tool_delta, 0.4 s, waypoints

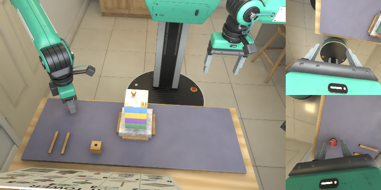R -240 624 521, 0 100 -1, 43 -1 -90, 44. L 264 470 551, 0 100 0, -100 0 6, 84. Base. Camera 1432, 2 74 68, 100 -3 0

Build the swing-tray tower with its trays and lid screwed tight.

R499499520500500500496 L500499500500501500500 B501499500
